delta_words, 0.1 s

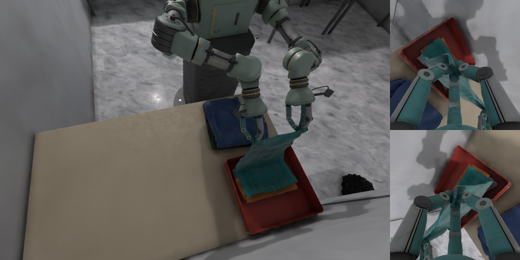R 248 617 273, 21 63 -75, -17 78 61, 0, tips 0 -10 147, 4 5 146, -5 4 147. L 427 616 323, 21 62 -75, 17 -78 -60, 1, tips 0 8 148, 2 -8 146, -7 -6 148. Base. Camera 897, 4 90 44, 100 -5 0

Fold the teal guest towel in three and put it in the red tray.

R right 5 near 15 tipnear 1 open 37t500528481i469480471m533480469 L right 4 near 15 tipnear 1 open 38t500471480i472522471m534522468 B500500500
